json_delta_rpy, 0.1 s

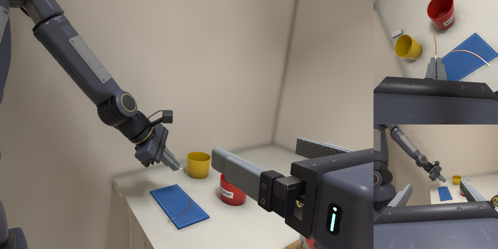R 451 -72 288, -6 99 -10, 100 6 -2, 110. L 480 301 92, 67 3 -74, -44 -79 -43, 2. Camera 277 -252 384, 37 88 -28, 93 -37 6

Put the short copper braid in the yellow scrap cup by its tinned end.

{"left": {"position": {"x": 8.6, "y": 8.8, "z": 5.5}, "rotation": {"roll": 4.2, "pitch": 1.1, "yaw": -4.9}, "grip": 0.00}}
